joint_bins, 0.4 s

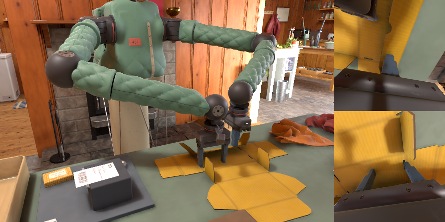R joints 77 27 -98 89 -102 75 -103, 807 -40 15, 1 0 -100, -23 -97 0, 80. L joints 81 34 -102 96 81 -73 -39, 780 100 38, -1 -1 -100, -98 21 1, 0. Torso joints 682. Base. Camera 1364 -546 470, -82 47 -33, 50 87 -1

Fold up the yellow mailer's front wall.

128 128 128 129 128 128 129 187 132 134 131 142 128 122 150 1 128 128 128 128
